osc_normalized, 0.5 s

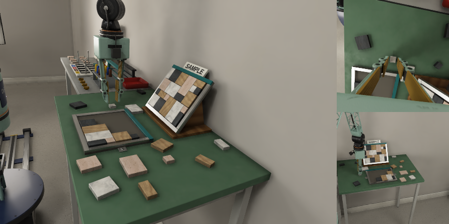R 560 -369 51, 0 0 -100, 100 4 0, 34. Base. Camera 309 -1283 384, 46 80 -38, 88 -47 8

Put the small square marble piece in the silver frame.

[0.007, 0.000, -0.093, -0.002, 0.001, 0.014, 0.61, 0.000, 0.000, 0.000]
